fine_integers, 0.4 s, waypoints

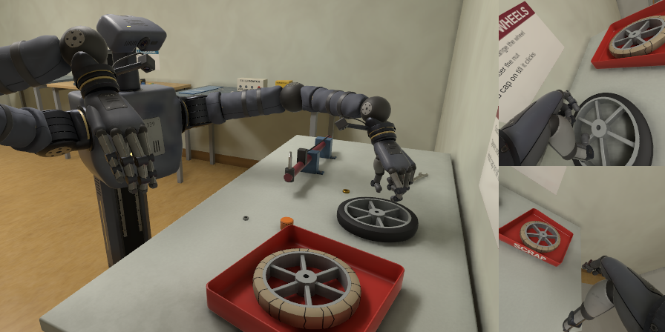R 530 -210 222, 0 0 -100, 100 0 0, 96, tips 15 -12 123, 21 106 124, 4 106 125, -13 107 122, -28 104 102. L 719 325 73, 4 -3 -100, -87 49 -5, 29, tips 16 -17 107, 16 -78 108, 6 -43 74, -10 -40 66, -21 -39 59. Base. Camera 1069 -427 434, -70 62 -35, 66 75 0
53021,-20969,22186,-22213,-22214,-4,9600,1499,-1207,12306,2111,10568,12423,396,10636,12531,-1254,10673,12161,-2815,10439,10221,71927,32465,7252,-15735,26899,-692,2909,1580,-1653,10677,1617,-7775,10784,610,-4348,7432,-978,-4002,6572,-2115,-3933,5934,0,0,0

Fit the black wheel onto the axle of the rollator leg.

53011,-20965,22187,-22215,-22217,3,9600,1492,-1200,12307,2113,10562,12425,393,10631,12533,-1256,10666,12164,-2816,10434,10224,70962,31938,1426,-18135,25272,-739,2904,1577,-1680,10678,1637,-7750,10708,609,-4340,7432,-985,-4022,6549,-2177,-3952,5924,2,-2,2
